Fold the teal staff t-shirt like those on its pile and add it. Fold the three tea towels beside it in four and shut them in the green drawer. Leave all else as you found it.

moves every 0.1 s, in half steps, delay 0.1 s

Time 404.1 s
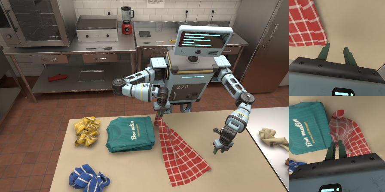C542 R533743467500600500598500520012e460693488 L631768408500600500598500519045e677703469

R507500501 B500496500
R510500501 B500496500
R513500501 B500495500
R513500501 B500494500
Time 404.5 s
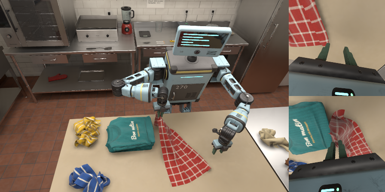C542 R533743467500600500598500520012e459693485 L629768408500600500598500519045e675703469

R513500501 B500493500
R514500502e511492486 B500492500
R517500502 B500491500
R520498502 B500490500
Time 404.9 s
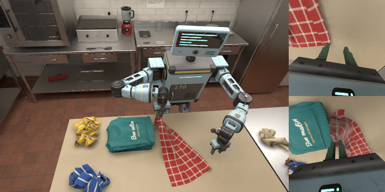C542 R533743466500600500598500520012e459692482 L626768408500600500598500519045e672703469

R520500502 B500490500
R520500502 B500489500
R523500502 B500489500
R524500504 B500488500
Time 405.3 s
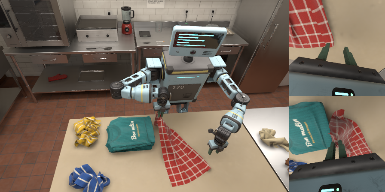C542 R533743466499600500598501520012e458692477 L621768407500600500598500519045e667703468

R527500504 B500488499
R526500502501500499500 B500487499
R527500504 B500486500
R528500505 B500486500
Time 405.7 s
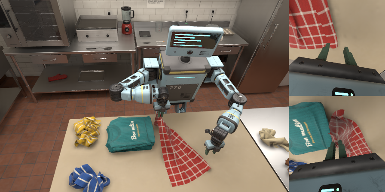C542 R533743466500600500598500520012e457692472 L616768407500600500598500519045e662703467

R528500505 B500485500
R530500503 B500485500
R531500502 B500485500
R533500503 B500485500
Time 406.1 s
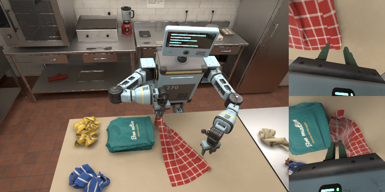C542 R533743467500600500598500520012e457692466 L609768406500600500598500519045e655703467

R534500505 B500484500
R531500505 B500483500
R531500505 B500483500
R533500503e533492482 B500483500
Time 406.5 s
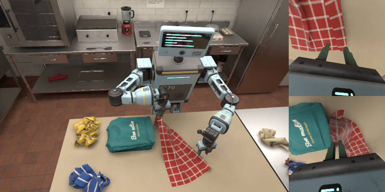C542 R533743467500600500598500520012e458692460 L602768405500600500598500519045e648703466

R534500505 B500483500
R537498505 B500483500
R534500505 B499483499
R533500503 B499483499
